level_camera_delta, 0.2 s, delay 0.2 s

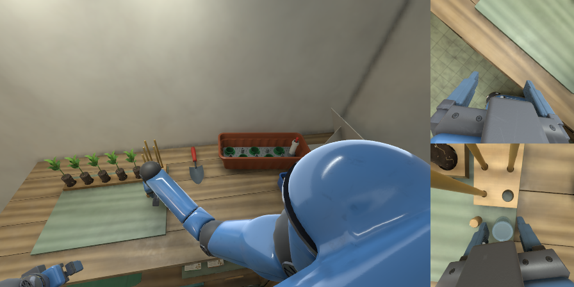R -255 751 476, -10 97 23, 92 0 40, 60. L -446 644 122, -26 91 33, 78 0 62, 94. Base. Camera 792, 0 68 73, 100 0 0

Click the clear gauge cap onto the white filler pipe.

R500503501500500500460 L500500500 B500500500
